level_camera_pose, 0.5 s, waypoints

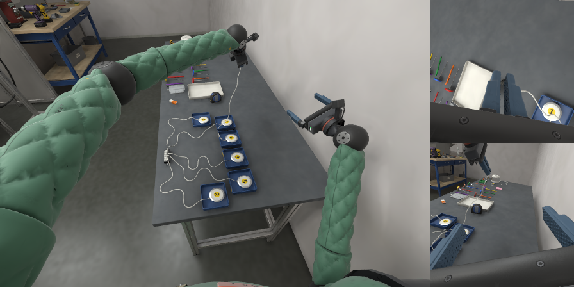R 335 420 582, -35 7 93, 86 -37 35, 110. L 129 417 927, 23 77 60, 29 53 -80, 7. Camera 1588, 0 74 67, 100 0 0
R584605395465507593586463535110 L532604482523577560529553420007

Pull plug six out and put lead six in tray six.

R584605395465507593586462535110 L532604481522577560529554421000
